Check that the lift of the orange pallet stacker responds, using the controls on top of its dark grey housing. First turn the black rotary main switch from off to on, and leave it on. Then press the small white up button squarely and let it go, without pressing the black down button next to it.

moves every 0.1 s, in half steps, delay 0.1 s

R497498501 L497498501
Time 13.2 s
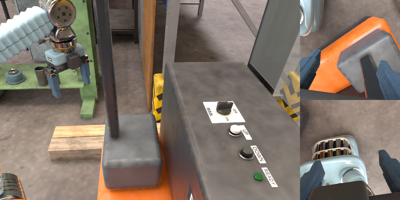C537 R403611209500600500436500423094e337586238 L444604399500600500564500577094e392581351

R499492502 L497492501
R499478502e500482500 L499478502e500482500
R499460502e500464500 L499462502e500464500
R497446501e500452500 L499446502e502452501
R497442501e506454499 L497442501e503454502
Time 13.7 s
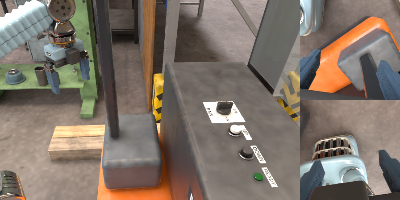C537 R403605209500600500436500423094e337581238 L444598399500600500564500577094e392576351

R500444500e504454501 L499444502e503454502
R500450500e502452501 L497450501e500452500
R497452501e497452501 L497452501e498452499
R497460501e493454500 L497460501e495454497
R497474501e493464500 L499474502e495466497
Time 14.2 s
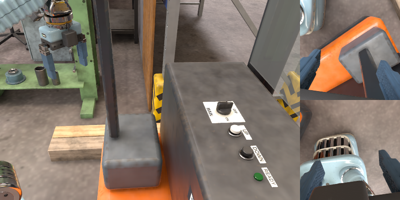C537 R403593209500600500436500423094e337569238 L444586399500600500564500577094e392565351

hold
hold
L498498499
hold
hold
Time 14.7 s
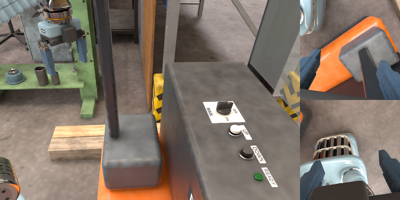C537 R403592209500600500436500423094e336567238 L444586399500600500564500577094e391562351

L497504472501512491460
L501512438502522482460
L517514407503530478460
L539514396504530476460e442510461
L559514395504530476500e458510469
